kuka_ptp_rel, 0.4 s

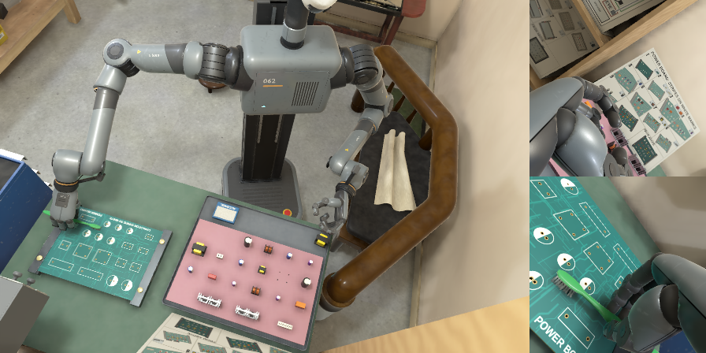R joints -42 76 18 95 66 -32 7, 370 -697 51, -4 -17 -99, 97 -23 0, 7, tips 16 34 123, 25 59 124, 6 57 125, -13 56 121. L joints -14 38 -31 129 13 -13 111, 480 57 177, 25 -97 1, -95 -25 21, 12, tips 17 -27 107, 26 -66 109, 6 -44 75, -13 -40 67. Torso joints 658. Base. Camera 863 -225 1164, -48 13 -87, 11 99 8

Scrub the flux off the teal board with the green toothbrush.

R: PTP_REL {A1 5.95, A2 0.18, A3 1.82, A4 -15.67, A5 23.86, A6 -4.15, A7 -26.83}
R: GRIP(0.0)
L: PTP_REL {A1 -0.05, A2 0.06, A3 0.04, A4 0.06, A5 0.03, A6 0.03, A7 0.02}
L: GRIP(12.3)
